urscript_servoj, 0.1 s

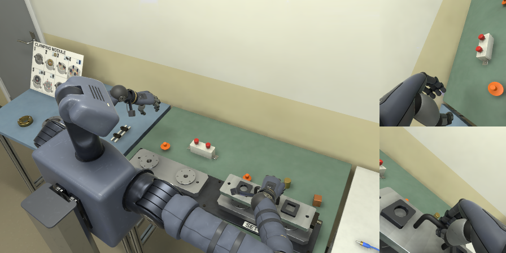R joints 14 84 -44 119 8 -25 73, 495 -357 1009, 33 6 -94, 92 17 34, 0, tips 16 40 124, 21 53 126, 4 50 123, -12 52 121, -28 48 109. L joints 26 49 -21 108 44 -64 -9, 585 312 1053, 27 21 -94, -83 54 -11, 44, tips 15 -17 125, 21 -77 126, 4 -77 126, -13 -77 122, -28 -79 109. Torso joints 828. Camera -287 -642 2078, 58 47 -67, 59 -80 -6
servoj([0.2385, 1.4703, -0.7695, 2.0802, 0.1423, -0.4346, 1.2764]) # right
rq_move(255) # right
set_thumb([0.016, 0.040, 0.124]) # right
set_index([0.021, 0.053, 0.126]) # right
set_middle([0.004, 0.050, 0.123]) # right
set_ring([-0.012, 0.052, 0.121]) # right
set_little([-0.028, 0.048, 0.109]) # right
servoj([0.4462, 0.8518, -0.3621, 1.8782, 0.7632, -1.1192, -0.1588]) # left
rq_move(137) # left
set_thumb([0.015, -0.017, 0.125]) # left
set_index([0.021, -0.077, 0.126]) # left
set_middle([0.004, -0.077, 0.126]) # left
set_ring([-0.013, -0.077, 0.122]) # left
set_little([-0.028, -0.079, 0.109]) # left
set_torso([0.828])

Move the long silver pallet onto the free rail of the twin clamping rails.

servoj([0.2491, 1.4649, -0.7618, 2.1382, 0.1544, -0.4992, 1.2645]) # right
set_thumb([0.021, 0.078, 0.103]) # right
set_index([0.019, 0.029, 0.115]) # right
set_middle([0.005, 0.045, 0.120]) # right
set_ring([-0.012, 0.049, 0.119]) # right
set_little([-0.027, 0.048, 0.108]) # right
servoj([0.4331, 0.8614, -0.3535, 1.8849, 0.7693, -1.1105, -0.1589]) # left
rq_move(136) # left
set_thumb([0.015, -0.018, 0.125]) # left
set_torso([0.829])
